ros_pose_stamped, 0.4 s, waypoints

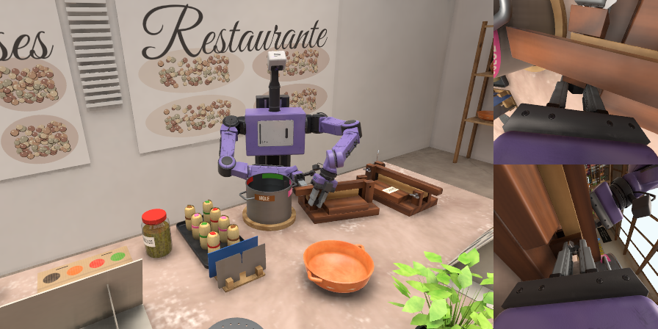R 542 106 81, 98 19 0, 2 -11 99, 17. L 654 127 76, 9 -36 -93, -19 91 -37, 30. Base. Camera 1898 -143 752, -93 -1 -37, 0 100 -3
right_pose: {position: {x: 0.5420, y: 0.1056, z: 0.0815}, orientation: {x: 0.479, y: 0.519, z: 0.571, w: 0.419}}
right_gripper: {position: 0.0168}
left_pose: {position: {x: 0.6542, y: 0.1268, z: 0.0763}, orientation: {x: -0.101, y: 0.977, z: -0.186, w: 0.026}}
left_gripper: {position: 0.0301}
base: {forward: 0.0000, left: 0.0000, turn_left: 0.000}

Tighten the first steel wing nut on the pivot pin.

right_pose: {position: {x: 0.5422, y: 0.1056, z: 0.0802}, orientation: {x: 0.495, y: 0.503, z: 0.584, w: 0.401}}
right_gripper: {position: 0.0000}
left_pose: {position: {x: 0.6540, y: 0.1275, z: 0.0766}, orientation: {x: -0.101, y: 0.977, z: -0.187, w: 0.023}}
left_gripper: {position: 0.0000}
